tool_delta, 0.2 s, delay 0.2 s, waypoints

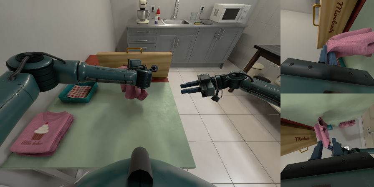R 215 353 412, -89 40 19, -19 4 -98, 30. L -56 295 509, -32 32 89, 0 94 -34, 5. Base. Head 0 43. Camera 1349, 0 68 73, 100 0 0

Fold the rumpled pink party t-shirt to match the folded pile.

R500500500500500500500 L500500500500500500499 B500500500
